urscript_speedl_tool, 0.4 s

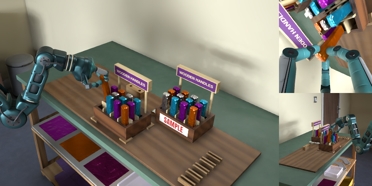R -140 616 1040, 50 70 50, -86 36 37, 22, tips 0 -23 151, 10 6 150, -20 12 151. Base. Camera 834, 1 55 84, 100 -2 0

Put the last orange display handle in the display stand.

speedl(in_tool([0.013, 0.007, 0.007, 0.01, -0.01, -0.01]), a=5)
rq_move(244)
set_thumb([0.000, 0.000, 0.000])
set_index([0.000, 0.000, 0.000])
set_middle([0.000, 0.000, 0.000])
set_base([0.000, 0.000, 0.000])
